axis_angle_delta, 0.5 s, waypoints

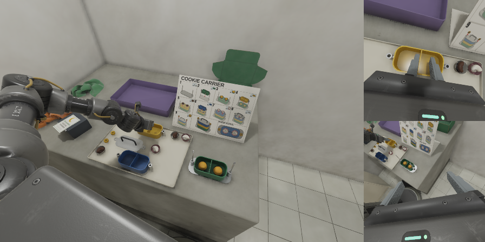R 433 -313 426, 45 55 -71, 77 -63 0, 110. L 566 442 79, 65 7 -76, 11 -99 0, 26. Base. Camera 123 34 709, 62 29 -73, 43 -90 0

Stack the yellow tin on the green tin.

right position: 0.0 0.0 0.0
left position: 0.5 0.8 -4.9; rotation: 0.06 0.03 1.00 0.8
base: 0.0 0.0 0.0
